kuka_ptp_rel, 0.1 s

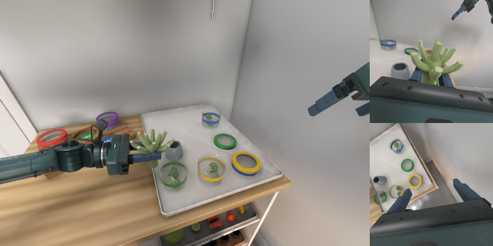R joints 122 62 -95 109 -85 81 36, 493 -261 1111, 51 14 -85, 23 -97 -2, 105. L joints 55 80 -75 121 0 24 -109, 426 164 970, 42 -90 -12, -91 -42 -1, 32. Torso joints 331. Base. Head 12 33. Camera 116 18 1279, 82 17 -54, 20 -98 0

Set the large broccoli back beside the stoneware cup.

R: PTP_REL {A1 0.05, A2 0.02, A3 0.02, A4 0.08, A5 0.01, A6 0.04, A7 0.05}
L: PTP_REL {A1 4.84, A2 -3.81, A3 -2.89, A4 -3.92, A5 -5.91, A6 0.10, A7 7.47}
L: GRIP(19.6)
